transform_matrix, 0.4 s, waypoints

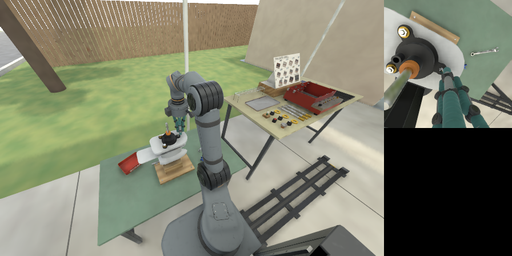R 540 -58 342, 1 0 -100, 94 -34 1, 18. Base. Camera 14 131 864, 66 -34 -67, -45 -89 0
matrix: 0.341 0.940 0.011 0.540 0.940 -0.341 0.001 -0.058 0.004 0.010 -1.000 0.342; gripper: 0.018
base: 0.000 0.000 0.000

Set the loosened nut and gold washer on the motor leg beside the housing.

matrix: 0.496 0.869 0.005 0.540 0.869 -0.496 -0.002 -0.075 0.001 0.005 -1.000 0.317; gripper: 0.010
